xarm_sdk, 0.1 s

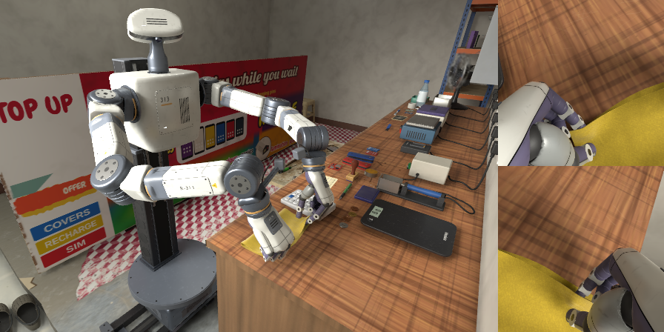R 694 -180 156, -33 26 -91, 94 1 -34, 2, tips 15 34 125, 16 59 126, 6 44 73, -10 42 64, -21 39 59. L 695 -21 157, -33 -26 -91, -94 0 34, 3, tips 15 -34 124, 16 -60 127, 6 -43 72, -10 -41 62, -21 -39 58. Base. Camera 974 -635 622, -56 71 -43, 78 62 2
right.set_servo_cartesian([694.1, -179.6, 156.4, -159.3, -14.4, 85.1])
right.set_gripper_position(20)
right.move_thumb(14.8, 33.9, 124.8)
right.move_index(15.8, 58.5, 125.8)
right.move_middle(6.4, 43.8, 73.4)
right.move_ring(-9.7, 41.6, 63.6)
right.move_little(-21.5, 39.2, 58.6)
left.set_servo_cartesian([695.5, -20.6, 157.4, 159.3, -14.1, -84.7])
left.set_gripper_position(25)
left.move_thumb(14.8, -33.5, 124.4)
left.move_index(15.6, -59.7, 126.5)
left.move_middle(6.4, -42.9, 72.5)
left.move_ring(-10.0, -40.9, 62.2)
left.move_little(-21.2, -38.9, 58.1)
base.move(0.0, 0.0, 0.0)

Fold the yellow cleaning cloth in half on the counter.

right.set_servo_cartesian([698.3, -179.7, 171.4, -159.4, -14.4, 85.1])
right.set_gripper_position(90)
right.move_thumb(14.8, 31.9, 123.8)
right.move_index(14.8, 61.5, 124.8)
right.move_middle(6.3, 44.0, 74.2)
right.move_ring(-9.7, 41.1, 64.5)
right.move_little(-21.2, 39.0, 59.9)
left.set_servo_cartesian([699.6, -20.7, 172.4, 159.3, -14.1, -84.7])
left.set_gripper_position(89)
left.move_thumb(14.8, -31.5, 124.4)
left.move_index(15.6, -62.7, 125.5)
left.move_middle(6.4, -43.3, 74.0)
left.move_ring(-10.0, -40.9, 64.2)
left.move_little(-20.8, -38.8, 59.3)
base.move(0.0, 0.2, 0.0)
